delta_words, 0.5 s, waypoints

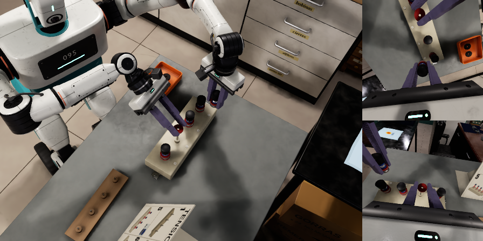R 55 1006 571, 63 67 -40, -53 0 -85, 31. L 171 991 666, 0 100 0, -70 0 71, 29. Base. Camera 1135, 5 86 51, 100 -6 0

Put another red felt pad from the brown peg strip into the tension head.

R down 20 close 10 L right 0 close 29 B500500500
